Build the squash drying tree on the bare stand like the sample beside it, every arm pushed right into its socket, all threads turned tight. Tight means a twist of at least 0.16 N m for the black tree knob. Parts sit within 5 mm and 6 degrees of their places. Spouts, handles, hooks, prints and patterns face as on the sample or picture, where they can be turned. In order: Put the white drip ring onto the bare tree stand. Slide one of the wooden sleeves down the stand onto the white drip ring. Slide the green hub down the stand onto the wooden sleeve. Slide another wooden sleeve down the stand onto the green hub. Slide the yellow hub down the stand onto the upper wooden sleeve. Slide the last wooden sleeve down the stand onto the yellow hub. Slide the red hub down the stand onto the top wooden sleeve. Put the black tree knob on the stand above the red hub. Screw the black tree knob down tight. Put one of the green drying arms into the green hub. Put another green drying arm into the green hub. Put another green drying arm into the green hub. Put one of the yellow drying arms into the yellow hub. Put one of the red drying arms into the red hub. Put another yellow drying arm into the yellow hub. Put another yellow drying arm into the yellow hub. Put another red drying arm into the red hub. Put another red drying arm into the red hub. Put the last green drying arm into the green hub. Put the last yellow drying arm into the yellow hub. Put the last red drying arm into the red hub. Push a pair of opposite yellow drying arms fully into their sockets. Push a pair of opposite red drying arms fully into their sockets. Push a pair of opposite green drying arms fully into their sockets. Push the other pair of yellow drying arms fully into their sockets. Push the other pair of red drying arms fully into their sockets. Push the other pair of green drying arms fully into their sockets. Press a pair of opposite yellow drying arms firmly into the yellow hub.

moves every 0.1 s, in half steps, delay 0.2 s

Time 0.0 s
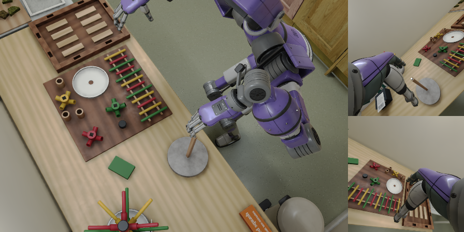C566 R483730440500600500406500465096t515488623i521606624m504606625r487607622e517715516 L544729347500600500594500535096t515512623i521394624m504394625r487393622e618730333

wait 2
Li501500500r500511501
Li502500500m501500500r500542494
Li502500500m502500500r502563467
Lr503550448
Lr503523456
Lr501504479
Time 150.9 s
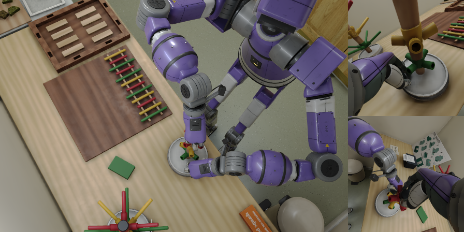C566 R537746342504598519496519402023t516526624i524564625m506565624r490540563e500696423 L544801331498597526597496523007t515464624i524442625m507441625r490459566e643751319

R494502499501584498500r500500497 Lm500488507
R496504500501576498500t502527490i497488496m500484494
R496504500502574501500t501523493i498491498m500487496r500501497e535482469
R496504500503574499500t502526491i498489497m499486495
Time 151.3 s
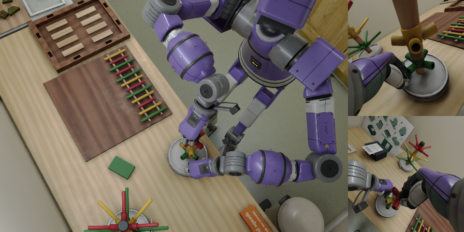C566 R537746342516598510431519431022t515526624i524563624m506565624r490540560e506687419 L544801331498597526597496523007t515464624i524442625m506441625r490459566e642751319

R497504501501574498500t503530489i498488496m498484494r500501498
R496504503501574498500t504532488i498487495m498483493r500501499e536492467
R498504504501574498500m499483493
R498504504501574498500r499501499
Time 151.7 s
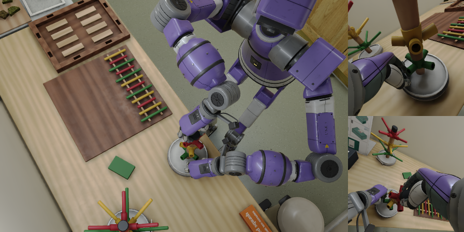C566 R536746342519598501405519476023t514526624i524562625m506565625r490542557e513684412 L543801331498597526597496523006t515464624i524442625m506442626r490459566e642751319

R499504502501572498500t505532488i497488496
R499504502502574496500
R501504503502574496500e515526472
R501504503501572498500e503544472
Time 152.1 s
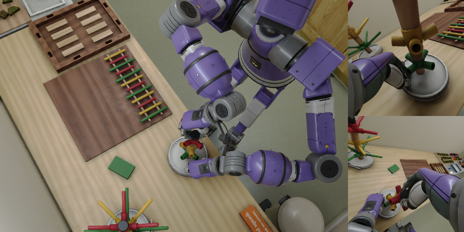C566 R536746342516598491405518527022t513526624i524562624m506565624r489543556e520684406 L543801331498597526597496523006t515464624i524442625m506442626r490459566e642751319

R504504502499568497500
R497500496500480500500t511532488i498490496e500486509 L498500499500500500500m500487505
hold
hold
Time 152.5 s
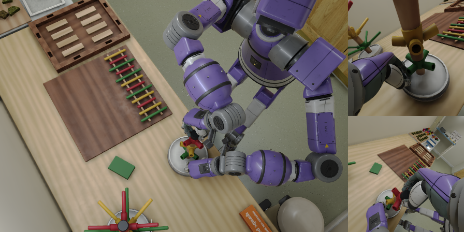C566 R536746342509598484431518570022t509526624i523561625m506566624r489543556e522690400 L543801331498597526597496523006t515464624i524442625m506442626r490459566e642751319

Rt504531488i498486495 Lm501494502
R501502498499500497500 L500508500m501495501
R501502498499504497500t504537483i497482493m500479491 Lm501497501
R502504501499516497500t504539482i497481492m500478490e497514494 Lm500498500
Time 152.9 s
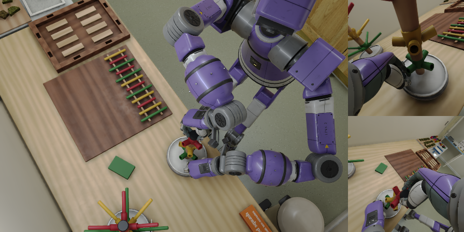C566 R535746342512598487418517554022t516527624i523564625m505565625r489543556e522687402 L543800331498597526597496523009t515464624i524442625m506436628r490459566e643751319

R502506501499526497500t504539481e495526488 L501508503m500499500
R502506501501536498500 L501514503m500501500
R502506501501534498500 L502516501m500502500
R500504500498522499500 Lm500502500
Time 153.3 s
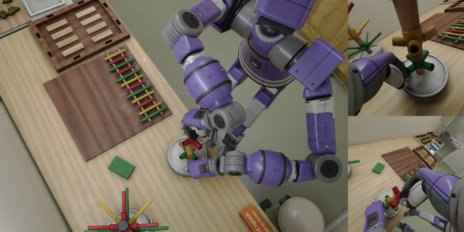C566 R536746342511598485424518562022t515527624i523563624m507565624r489543556e522689401 L543800331498597526597496523009t515464624i524442625m507436628r490459566e642751319

R500504500498508499500t509541481i498484494 Lm500501500
L504514500m500502500
Lm499502500
R499504497498498499500 L504514500m499502500
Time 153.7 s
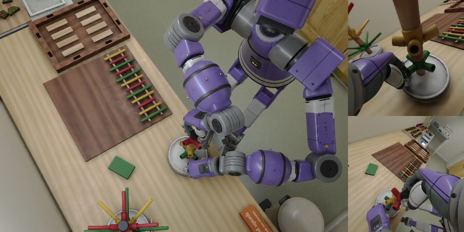C566 R536746343508598484434517573022t512526624i524561624m508565624r489543556e523691400 L543800331497597526597497523008t515464624i524442625m507439626r490459566e642751319

R497504496498486499500 L504520502m499502500
R497506496498472499500t511541480 L504522500
R496506495498458499500 L506520501
R497506494498444499500e489476521 Lm500500502
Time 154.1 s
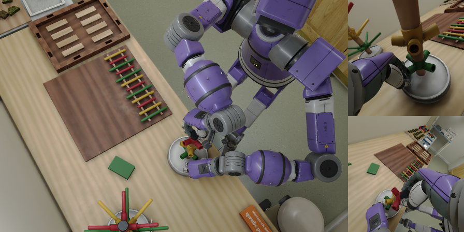C566 R536746343510598485429517569022t513526624i524561624m508565624r489543556e523691400 L542801331497597525597498523006t515464624i524442625m506442624r490459566e642752319

R496506491498434499500 Lm500500503
R498506492498426499500e476480533
R498506490499422497500t501540481 Lm500497504
R500506491499422497500 Lm500494504
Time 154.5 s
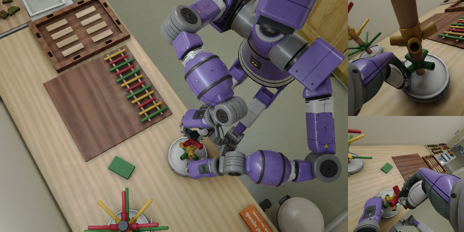C566 R536747342515598490408517534021t522527624i524563625m508563624r489543556e520687404 L543801330497597525597497523005t515464624i524442625m506446623r490459566e642752319

R504504493499420497500t497540481i497482493m498482491 Lm500493505
R506504494498422499500 Lt500501500m501491505
R506506494499426497500t496540481 Lm501490506
R507506495499430497500 Lm501489506
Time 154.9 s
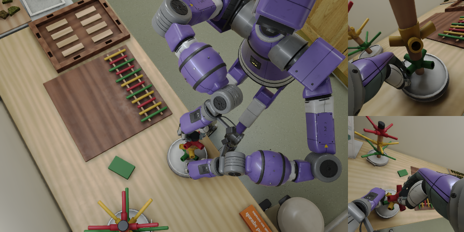C566 R536746342518598499403517480021t523527623i525563625m507563624r489543556e513686410 L543801330497597525597497523004t515464624i524442625m506448623r490459566e642752319

R506506497499434497500 Lm501487506
R506506497499442497500t497540482m498480491 Lm501486507
R505506498499450497500 Lm501485507
R505506498501462498500 Lt499500500m501483507
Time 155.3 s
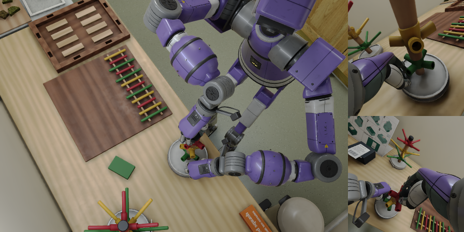C566 R536746341516598506423517438021t519527623i525563624m507564624r489543556e507689416 L543801330497597525597497523004t515464624i524442625m506448623r490459566e642752319

R503506499501480498500 Lm501482508
R503506499502492496500i497484494m498479490 Lm502481508
Lm502480508
Lm502479508
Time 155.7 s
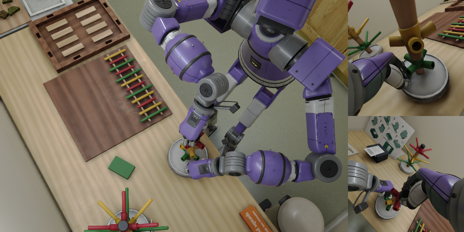C566 R537746341514599509438516423021t516527624i525562624m507564624r489543556e503692419 L543801330497597525597497523004t515464624i524442625m506447623r490459566e642752319

R500508500503494499500 Lm502478508
R500510500503484499500 Lm502477508
R501512498501474498500 Lm502476509
R501512498501466498500e487514511 Lt501500500m501475509
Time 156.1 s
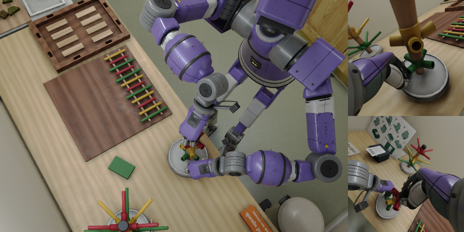C566 R537746341514599510441516421021t516527624i525562624m504564624r489543556e503693419 L543801330497597525597497523004t514464624i524442625m506446623r490459566e643752319

R500512500501462498500e487514511
R500514500503462499500e488516510 Lm501475508
R500512500503466499500t501540481 Lm502475508
Lm502475508
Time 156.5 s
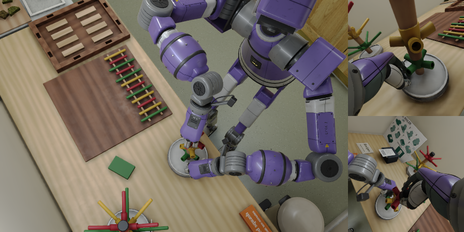C566 R537747341511599512461516409021t516527624i524562624m504564624r489543556e501694421 L543801331497597525597497523005t515464624i524442625m506445624r490459566e643752319

hold
R498512499
R498512499503498499500
hold
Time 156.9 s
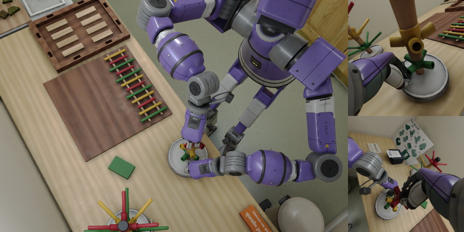C566 R537747341510599513471516406021t515527623i524562624m504564624r489543556e500696422 L543801330497597525597497523007t515464624i524442625m506442625r490459566e643752319

hold
R498508499501500498500t499526491i498491497m501487495 Lm501480507
R501502498499498497500t500505499i500498499m500497499 Lm501481507
R500502500495490502500t500499500i500501500m499500500
R499502502490480506500t500499500i500501500m499501500 Lm501482507
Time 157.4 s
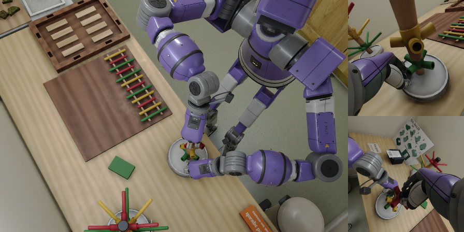C566 R537746341510599513471516405021t515527624i524562624m505564624r489543556e500696422 L543801330497597525597497523007t515464624i524442625m506440625r490459566e643752319

R499506502484478505500t500499500i500502500m500501500
R499512502480482503500t500498500i500502500m500502500
R499516502483488502500t500493500i500508500m501508500r500499503 Lm501483507
R499514502490492502500i500508501m502509501r500499505
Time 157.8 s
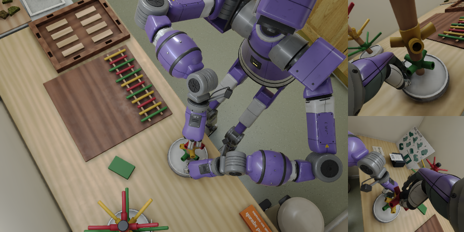C566 R537747341506600507481508402026t516524624i525564624m504566624r489543556e497698425 L543801330497597525597497523007t515464624i524442625m506440625r490459566e643752319

R498510499t500496501i499507501r501499505 Lm501484507
Rt500500501m501501501r501499506
Rt500501500r500499505 Lm501484507
Ri500501500r500499504
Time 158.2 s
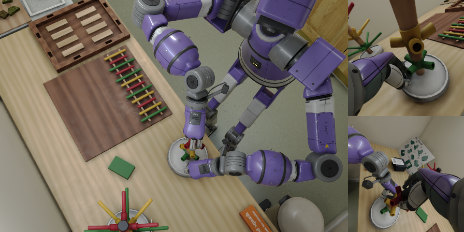C566 R537749341505600499488499401041t515518624i524572625m505575625r490542560e495701429 L543801330497597525597497523007t515464624i524442625m506441625r490459566e643752319

Rt500505500i500497500m501497500 Lm501484507
R496500498502500501500i500495500m501494500r500500501
R495500497t500505500i500495500
Rt500505500i500495500m500494500 Lm501484506
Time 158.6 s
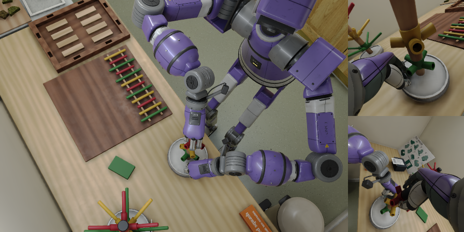C566 R537749341505600499488500401038t515520624i524573625m506573626r490540565e495701429 L543801330497597525597498523007t515464624i524442625m506442626r490459566e643751319

Rt499500500i500495500m500494500
R498502499502494501500i500495500m500499500
R498502499500488500500t500504499i500499500m500497499
R498502499500482500500t500511498i499497499m499495498r500500499
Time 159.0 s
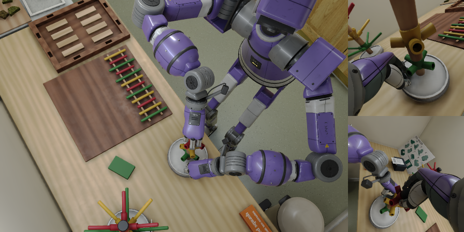C566 R537749341504600500488500401029t516523625i524567626m507568626r490540566e495701429 L543801330497597525597498523007t515464624i524442625m506442626r490459566e643751319

R498502499500480500500t501517496i499494498m499492497r500500497
R498500499500486500500t500513497i499495498m500493497 Lm501485506
Rr500500497
Rr500500497
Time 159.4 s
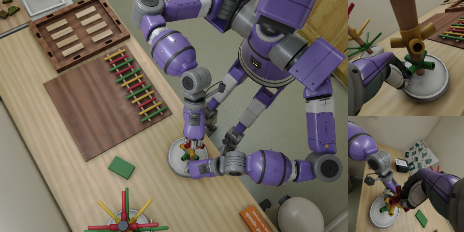C566 R537749341504600500499500400028t516524624i524566626m506567626r490541565e494702429 L543801330497597525597498523007t515464624i524442625m506442626r490459566e643751319

Rt498514497i499493499m500493498
Rt498516496i499493498m500492497r500500497
Ri499492498
R499500497500496500500t499523494i499489497m499488496r500501497
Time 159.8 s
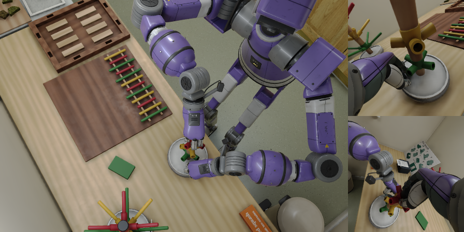C566 R537749341504600500501500400027t517524624i523567625m506567626r490541561e494702430 L543801330497597525597498523007t515464624i524442625m506442626r490459566e643751319

R499500497500488500500t500524493e499500502 Lm500485505
R498500499500480500500t499525492i499488497m499487495r500501498
R496502498500474500500r500501499
R497502496500478500500
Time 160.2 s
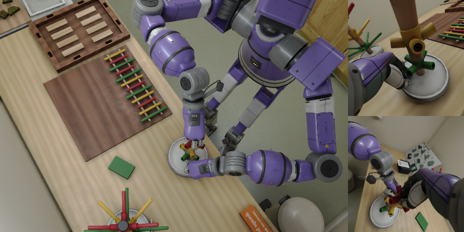C566 R537749341504600500505500400026t517525625i524565625m506567626r490541557e494703430 L543801330497597525597498523007t515464624i524442625m506442626r490459566e643752319

R498500499500488500500
Lm501486506
hold
Rt496524492m501488495r500501499
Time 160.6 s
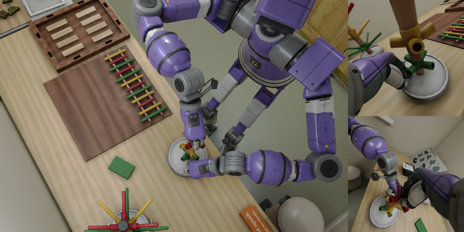C566 R537749341503600501519500402025t518525624i524565625m505566625r490542556e494704430 L543801330497597525597498523007t515464624i524442625m506441625r490459566e643752319

Rt498512497i499494498m501494498
R499500497500502500500t501500500i500499500m499500500r500499500 L503522504
R499498497500504500500t500499500i500501500m499501500r500499501 L503524504
R498494499t500499500i500502500m500502500
R499490497504496500500t499499500i500502500m500502500 L505526503
R497484496511488501500t500498500i500503500m500502500 Lm501486507
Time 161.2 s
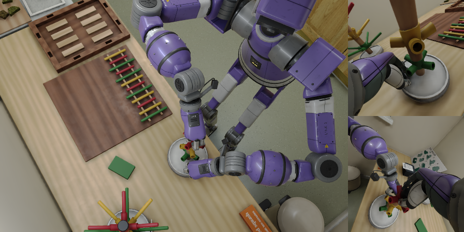C566 R537749341503600500517500402029t519523625i525566626m505567626r490542556e494704430 L543801330497597525597498523006t515464624i524442625m506442625r490459566e642752319

R500486496514470503500t498497500i500506500m500505500r500499503
R500490496515446506500t498498500i499505500m501504500r500499505 Lm501485507
R500496496516424508500t497499500r500499505
R502500496514410507500r500499506e528514443
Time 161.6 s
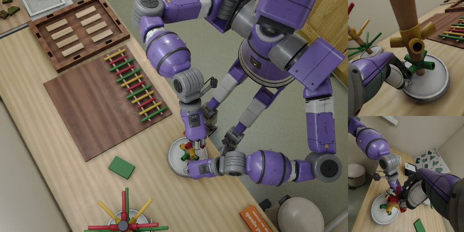C566 R537746341502600507527506404034t518521625i525570626m505571626r490542557e495703427 L543801330496597525597498523006t515464624i524442625m506442625r490459566e643752319

R502502496510410507500
R501500498505416507500
R501500498503436504500r500500501
R499500497501468503500r500500501
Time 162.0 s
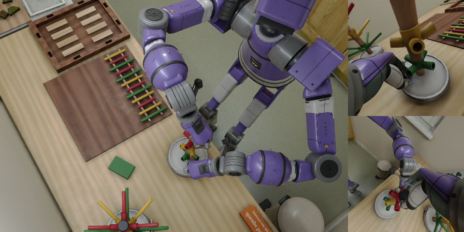C566 R537745341490599514575517436038t516520625i524573626m506573626r490540565e500706417 L542801330496597525597498523006t515464624i524442625m506443625r490459566e643752319

R498502499
hold
hold
R496502498497502489500t500506500i500494500m501494500
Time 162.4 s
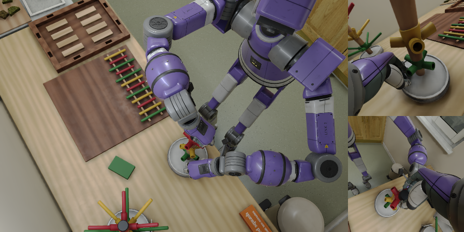C566 R537745341484598511590519461038t515520625i524573626m506573626r490540566e504708411 L543801330496597525597498523006t515464624i524442625m506443625r490459566e643752319

R494504499491506482500 Lm500484507
R493504501491514482500t500505500i500494500m500494500
R496502500493524487500t500499500i500494500m500494500
R497502496497548494500t500501500i500498500m500497499e477492540
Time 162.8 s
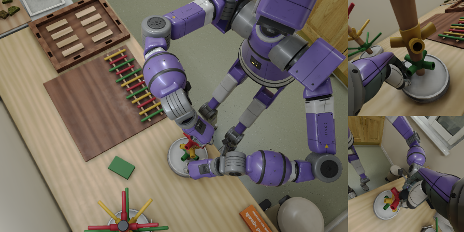C566 R537745342490599508590512459030t515524625i524569626m506569626r490540566e502710414 L543801330496597525597498523006t515464624i524442625m506443625r490459566e643752319

R497502496499574497500t501518495i499492497m500491496r500500498
R495502497500592500500t504535487i498486495m499485493r500500497
R495504497500602500500t506544479i497480492m499479489 Lm501484507
R497504496500604500500t505541480m499478489r500500497e498438533 L505526503
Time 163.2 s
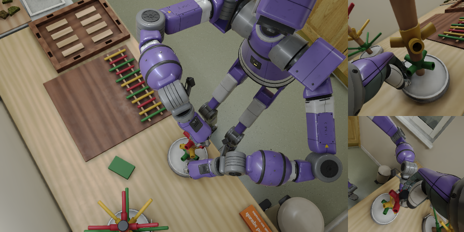C566 R537745342498600507572506431026t515525625i524565626m507567626r490540566e497710421 L543801330496597525597498523006t515464624i524442625m506442625r490459566e643752319

R497504496500606500500t505541480i497479492m498477489r500500497
R497504496500606500500
R497504496500612500500t505538483i497482494m498479491r500500497
R496504495500614500500t506539481i496481493e548448453
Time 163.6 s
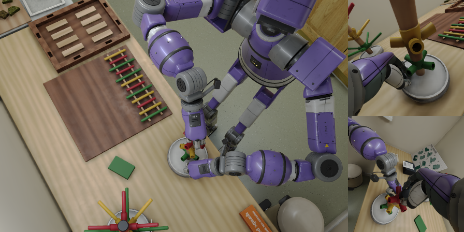C566 R537746342503600506507506400022t515528624i524564625m507567625r490540562e496698428 L543801330496597525597498523006t515464624i524442625m506442625r490459566e643752319

R496504495500612500500t506541480i495480492m502480490r500501497
R495504497500602500500m501479490
R495504497502592501500t507541480r500501498e555480443
R496504498502564501500
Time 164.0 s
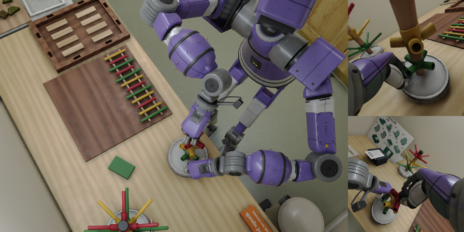C566 R537746341506600501433505426021t514528624i525564625m505565625r490541558e505688420 L543801330496597525597498523007t515464624i524442625m506442625r490459566e642752319

R496504498502532501500t511542479r500501499
R496504500
Rt514542479r500502499
hold
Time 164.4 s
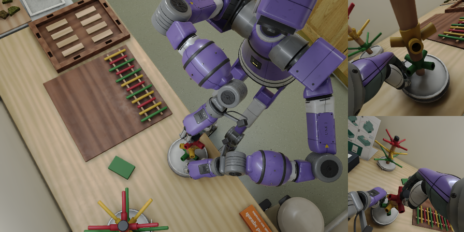C566 R537746341506600498407504463022t509528623i523564625m507566625r490542556e513685411 L543801330496597525597498523007t515464624i524442625m506442625r490459566e642752319

R496504500503516499500t515542479
R496506498503538499500
R496506498501564498500
R496506498501584498500t515542479
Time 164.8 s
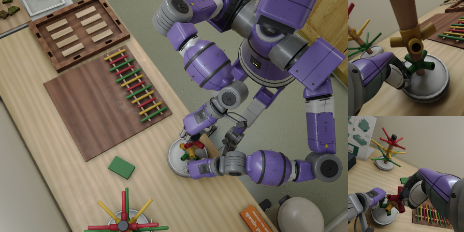C566 R537746341505600498405504470022t510528624i523564625m507566625r490544555e514685411 L543801330496597525597498523007t515464624i524442625m506442625r490459566e642752319

R498506499503570499500
R498506499503536499500
Rt517542478
hold
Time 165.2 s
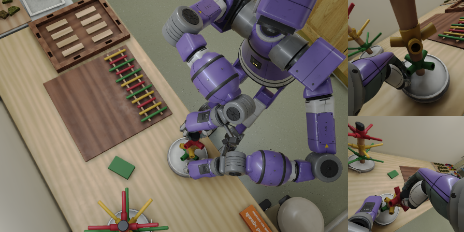C566 R537746341504600495401504516022t510528624i523564625m507566625r490544555e521687403 L543801330496597525597498523007t515464624i524442625m506442625r490459566e642752319

R497502496500500500500
hold
hold
Rt518543478i497479492m498477489
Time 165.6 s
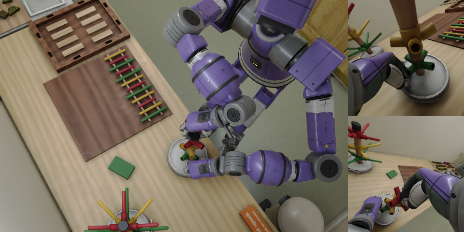C566 R536746341503600495402504517022t510528624i523564625m507566625r490544555e522687402 L543801330496597525597498523007t515464624i524442625m506442625r490459566e642752319

hold
Rt512526491i498488496m499487495 Lm500485507
Rt500503500i500499500m501499500
Rt499499500i500501500m501501500
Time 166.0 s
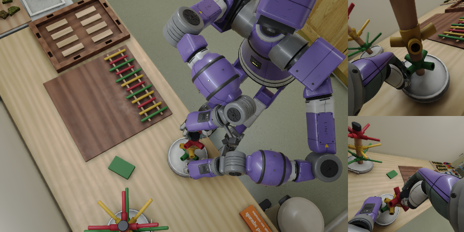C566 R536746341503600495402504517022t511528624i523564625m506566625r490544555e522687402 L543801330496597525597498523007t515464624i524442625m506442625r490459566e642752319

Rt500499500m501502500
Rt501499499i500502499
Ri500503500m500503500
Rt503494500i500507500m500507500r500498503 Lm501484507
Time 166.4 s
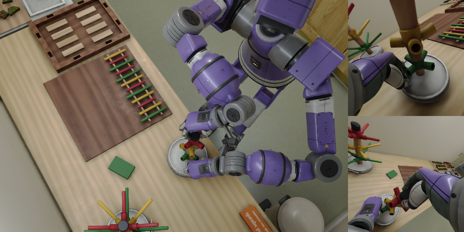C566 R536746341503600495402504518027t509524624i523566625m507568626r490544555e522687402 L542801330496597525597498523006t515464624i524442625m506442625r490459566e642752319

Rt505494501r500497506
Rt505497501m500502500r500497507
Rr500499506
R498496499501500498500t501502500r500500504
R500486500502502496500m499499500r500500503e494510499
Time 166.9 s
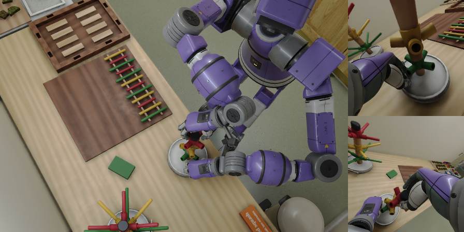C566 R536746341503600495402504518039t514519624i523572625m507574626r490541561e522687402 L542801330496597525597498523006t515464624i524442625m506442625r490459566e642752319

R499480497e495512497
R499480497e498504499
R499484497
Lm501483506
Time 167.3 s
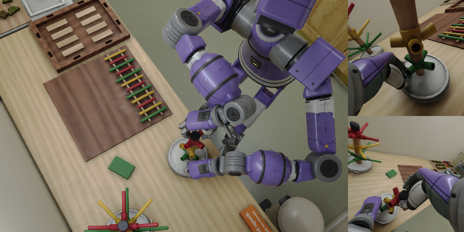C566 R537743341505600496402506519037t515521624i523573625m506573626r490540566e521689402 L542801330496597525597498523006t515464624i524442625m506442625r490459566e642752319

hold
hold
R491486500500492500500t500505500i500496500m500494499e498482512 L507504499t500506500i500494500m500477506
R481472506501480498500t500510500i500491500m500489499e486474527 L511478492t500511500i500489500m500470505
